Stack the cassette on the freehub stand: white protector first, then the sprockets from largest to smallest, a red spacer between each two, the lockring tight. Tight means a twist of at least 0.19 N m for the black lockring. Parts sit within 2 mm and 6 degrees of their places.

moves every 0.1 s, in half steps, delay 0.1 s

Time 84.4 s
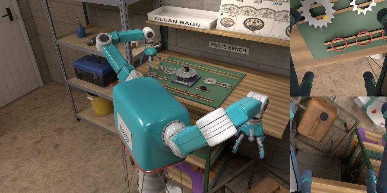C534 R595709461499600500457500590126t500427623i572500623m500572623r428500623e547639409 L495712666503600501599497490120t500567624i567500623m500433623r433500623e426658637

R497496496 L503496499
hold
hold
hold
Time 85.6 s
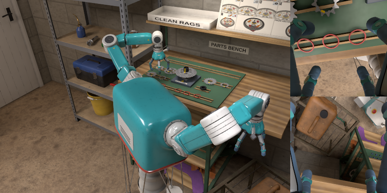C534 R596709462499600500456500590126t500427623i572500623m500572623r428500623e549639410 L511714650502600501600498498086t500553624i546500623m500453623r452500623e438666650

L578508429500492500500t500491500i489500500m500512500r512500500e615562551
L579508427500492500500t500491500i495500500m500505500r510500500e623548535
L579508427500492500500t500489500i496500500m500505500r506500500e626540520
L578510426499492502500t500494500i499500500m500502500r502500500e628534506
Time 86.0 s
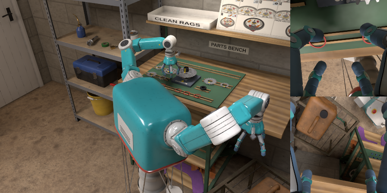C534 R596709462499600500456500590126t500427623i572500623m500572623r428500623e549639410 L529716634502600501600498504064t500543624i534500623m500466623r464500624e462680661

L577512428499494502500t500493498i487500497m500513497r512500497e616514494
L578518431500494500500t500496500i499500500m500501500r502500500e608506483
L572530433498494499500t500493498i493500498m500508498r509500498
L569542435498494499500t500498500i505500501m500495501r496500501
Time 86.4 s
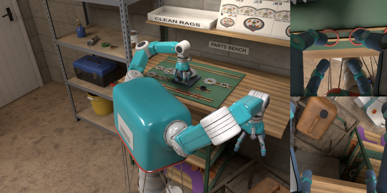C534 R596709462499600500456500590126t500427623i572500623m500572623r428500623e549639410 L546720618501600501600499509048t500534623i527500622m500473622r472500622e489684660

L564548440500492500500i504500501m500496501
L560546444501492498500t500501501
L548536456
L532524471500498500500
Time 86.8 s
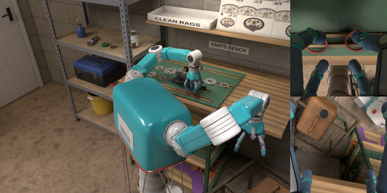C534 R596709462499600500456500590126t500427623i572500623m500572623r428500623e549640410 L560730605500600501599500514049t500532623i531500623m500469623r469500623e508690653

L514512485500498500500
hold
hold
hold
